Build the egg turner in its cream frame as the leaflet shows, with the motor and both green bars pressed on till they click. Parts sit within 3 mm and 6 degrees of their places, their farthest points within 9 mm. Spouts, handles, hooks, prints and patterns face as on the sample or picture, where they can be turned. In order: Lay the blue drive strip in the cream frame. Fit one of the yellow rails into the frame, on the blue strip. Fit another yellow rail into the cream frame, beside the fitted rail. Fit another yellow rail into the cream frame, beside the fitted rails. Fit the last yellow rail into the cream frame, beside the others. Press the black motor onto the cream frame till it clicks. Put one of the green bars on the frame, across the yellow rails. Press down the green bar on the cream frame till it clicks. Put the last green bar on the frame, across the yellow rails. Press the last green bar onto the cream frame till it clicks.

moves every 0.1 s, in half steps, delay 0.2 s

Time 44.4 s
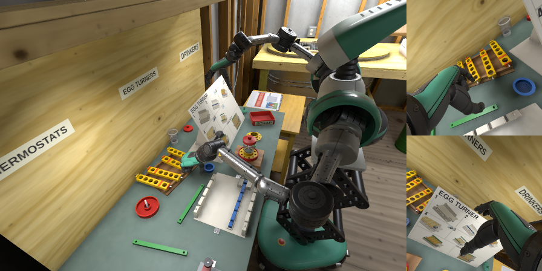C537 R507597480499600500409500542096t515488623i521606624m504606625r487607622l472604602e594563526 L470659404497600508590506456040t515491624i515415625m506457575r490460566l478461560e551616326

L390496503493496501500t500507500i500493500
L390498503493498501500t500512500i500488500
L399506503495498502500
L414514504496496500500t500506500
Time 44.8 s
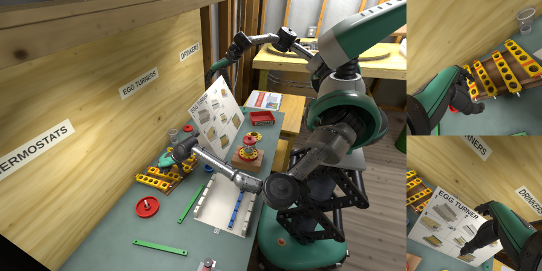C537 R507597480499600500409500542096t515488623i521606624m504606625r487607622l472604602e594563526 L448659405499600504591502458044t515493624i515413626m506457575r490460566l478461560e539623344

L436522500
L456528499496498503500
L478528496
L491520496
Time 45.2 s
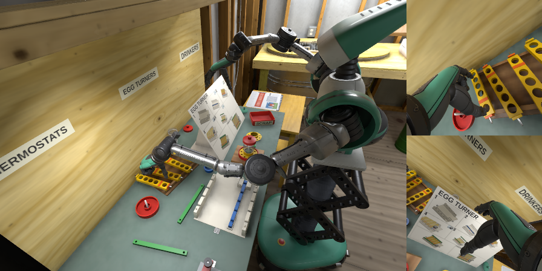C537 R507597480499600500409500542096t515488623i521606624m504606625r487607622l472604602e594563526 L431662406502600502591499459059t515504624i515403625m506457575r490460566l478461560e530620363

L497510496498500504500
hold
hold
hold
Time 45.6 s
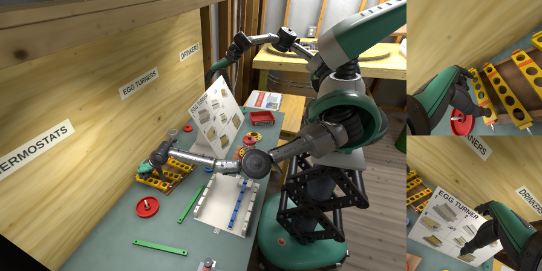C537 R507597480499600500409500542096t515488623i521606624m504606625r487607622l472604602e594563526 L428667405500600501591500460059t515504624i515403625m506457575r490460566l478461560e529620367

hold
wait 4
L499508497
L500518496
L502528496
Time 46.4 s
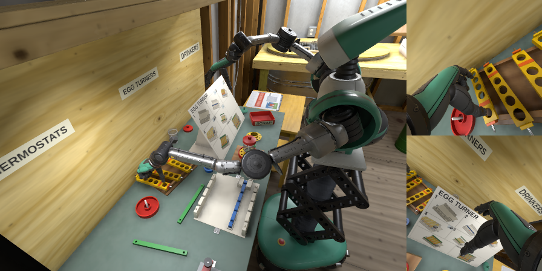C537 R507597480499600500409500542096t515488623i521606624m504606625r487607622l472604602e594563526 L427667405500600501591501460059t515504624i515403625m506457575r490460566l478461560e529620367

L501530498
L500526500
L500518500
hold
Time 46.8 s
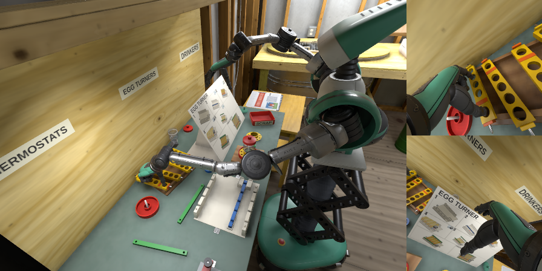C537 R507597480499600500409500542096t515488623i521606624m504606625r487607622l472604602e594563526 L427673404500600501591500460059t515504624i515403625m506457575r490460566l478461560e529621368

hold
Lt500496500i500503500
L501500498t500494500i500505500
Lt500494500
Lt500494500i500501500
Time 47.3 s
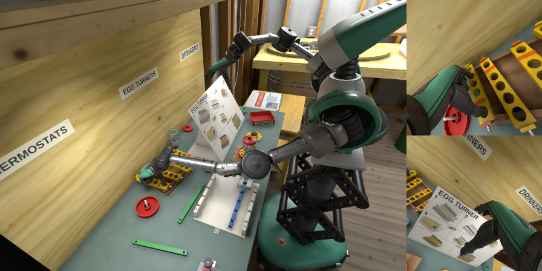C537 R507597480499600500409500542096t515488623i521606624m504606625r487607622l472604602e594563526 L427674404500600501591501460058t515503624i515404625m506457575r490460566l478461560e529622369

Lt500496501i500504501m500500499r500500499
Lt500493501i500509501m500500497r500500497l501500497
hold
Lm500500497r500500497
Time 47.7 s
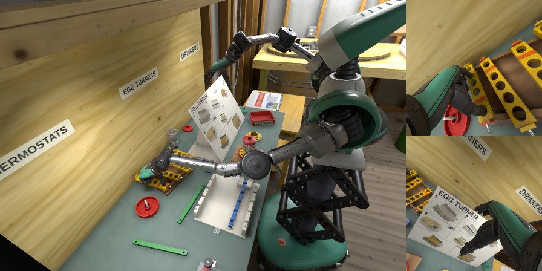C537 R507597480500600500409500542096t515488623i521606624m504606625r487607622l472604602e594563526 L427675404500600501591501460052t515498624i515405625m506457574r490460566l478461560e529622369

Lt500492501m500500497r500500497l501500497
Lm500500497r500500497
Lt500492500m500500497r500500497
Lm500500497r500499497l500499498
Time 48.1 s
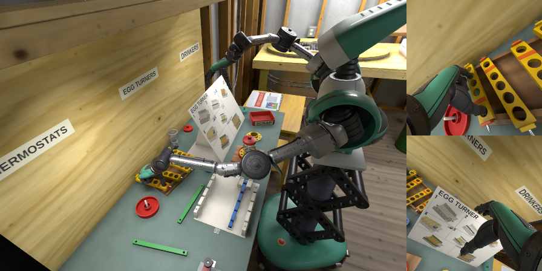C537 R507597480499600500409500542096t515488623i521606624m504606625r487607622l472604602e594563526 L427675404500600501591501460052t515499625i515407626m506457571r490460562l479461556e529622369

L502494501
L502486501m500500497
L500466500m500499498r500499499l500499499
L503448499
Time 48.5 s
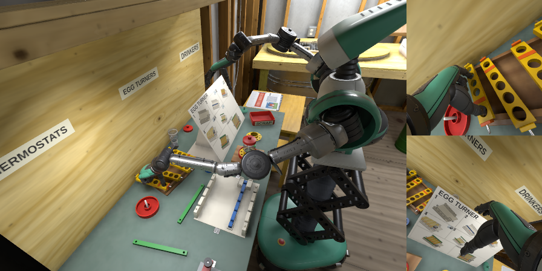C537 R507597480500600500409500542096t515488623i521606624m504606625r487607622l472604602e594563526 L427674404500600501591500460052t515499624i515407626m506457567r490460559l479460553e529622368

L512436493
L528436482r499499499
L549450470e525500419
L569466457
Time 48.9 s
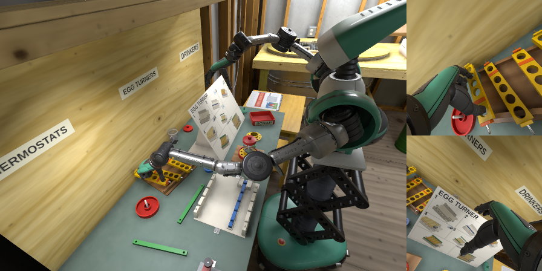C537 R507597480500600500409500542096t515488623i521606624m504606625r487607622l472604602e594563526 L428665404500600501592501460052t515499624i515407626m506456565r490459558l479459553e529620364

L586486445
L595494441
L600498439
L600498439
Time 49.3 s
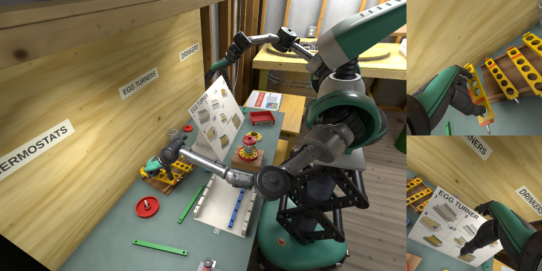C537 R507597480500600500409500542096t515488623i521606624m504606625r487607622l472604602e594563526 L442657396499600500592501460052t515499624i515407626m506456565r490458558l478459552e537620345

L600498439501502498500
L598498438
L599498441e571322443
L599496441e567318474
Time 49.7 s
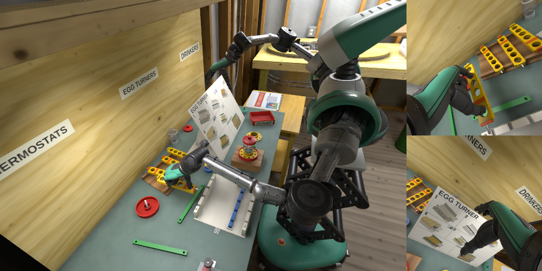C537 R507597480500600500409500542096t515488623i521606624m504606625r487607622l472604602e594563526 L462657383499600500591501459052t515499624i515407626m506456565r490458558l478459552e553609323

L600498439501500498500e571344496
L598496438
L592506442
L580512447
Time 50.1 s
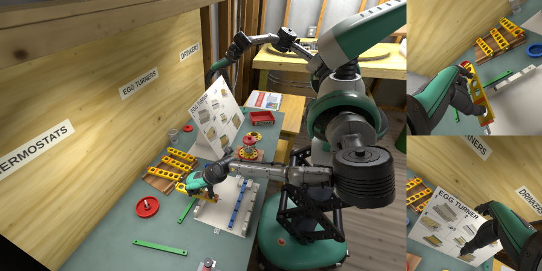C537 R507597480499600500409500542096t515488623i521606624m504606625r487607622l472604602e594563526 L483657371499600500591501458052t515499624i515407626m506456565r490458558l478459552e568574316

L561526460
L542536473
L522538486
L511532496
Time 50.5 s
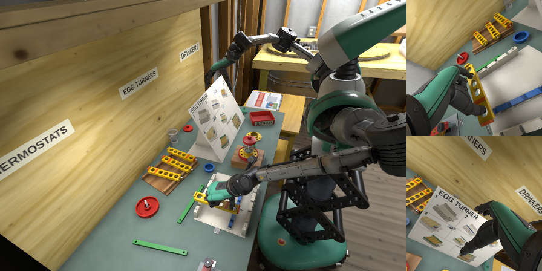C537 R507597480499600500409500542096t515488623i521606624m504606625r487607622l472604602e594563526 L500660361499600501591501459052t515499624i515407626m506456565r490458558l478459552e579560317

L503518499
hold
L500500500
hold
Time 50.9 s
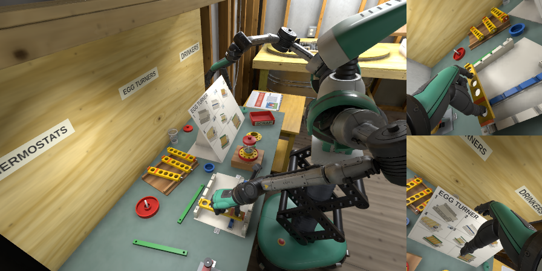C537 R507597480500600500409500542096t515488623i521606624m504606625r487607622l472604602e594563526 L503666359500600501591501459052t515499624i515407626m506456565r490458558l478459552e580564315

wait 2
L500500500
L500502500
L502506501
L502508501
L501510503498500499500
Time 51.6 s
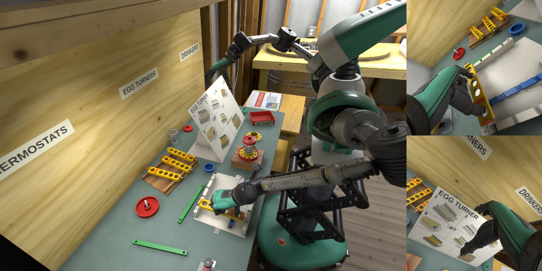C537 R507597480499600500409500542096t515488623i521606624m504606625r487607622l472604602e594563526 L502667359500600501591500459052t515499624i515407626m506456565r490458558l478459552e580565315

L501510503
L502510501498500499500
L502510501
L500510500
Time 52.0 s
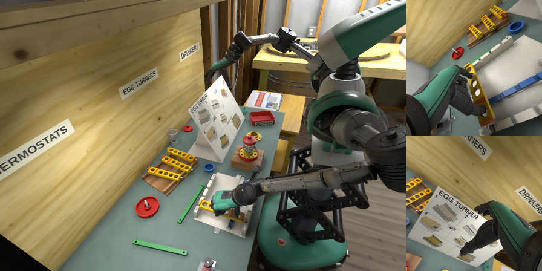C537 R507597480499600500409500542096t515488623i521606624m504606625r487607622l472604602e594563526 L503669359500600500591500459052t515499624i515407626m506456565r490458558l478459552e579567314

L500510500
L500512500
L500512500
L500510500
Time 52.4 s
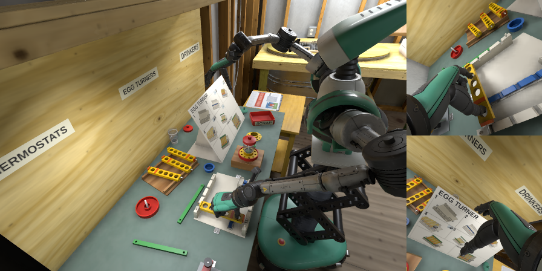C537 R507597480499600500409500542096t515488623i521606624m504606625r487607622l472604602e594563526 L503671359500600500591499459052t515499624i515407626m506456565r490458558l478459552e579569313

L500510500
L500510500
L500510500
L500510500
